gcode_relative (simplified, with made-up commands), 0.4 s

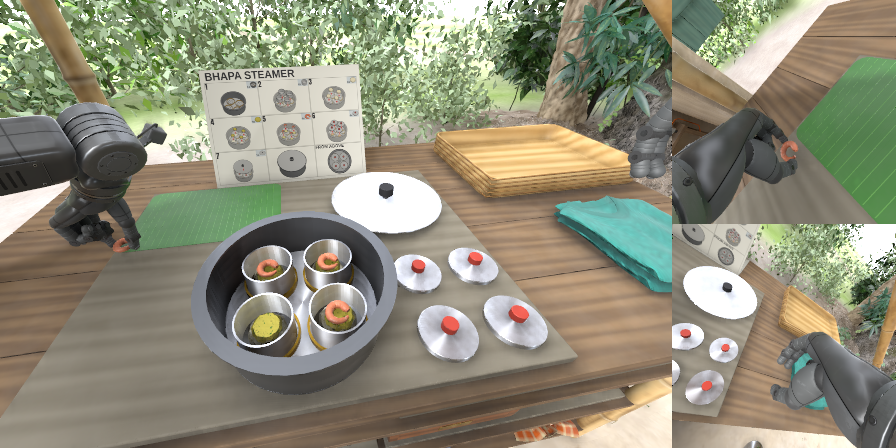R 456 -324 243, -1 0 -100, 100 0 -1, 33, tips 15 23 124, 23 71 125, 7 71 125, -10 40 66, -21 39 59. L 515 419 62, 0 0 -100, -9 -100 0, 16, tips 16 -25 124, 15 -69 126, 6 -43 71, -10 -41 63, -21 -39 57. Base. Camera 192 6 382, 77 6 -63, 6 -100 -1

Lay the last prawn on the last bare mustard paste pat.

T1 G91 G1 X-0.5 Y0.1 Z0.2 A0.0 B0.0 C0.0 S33.3
T2 G91 G1 X-36.4 Y-76.8 Z39.3 A0.1 B0.1 C-12.2 S1.0
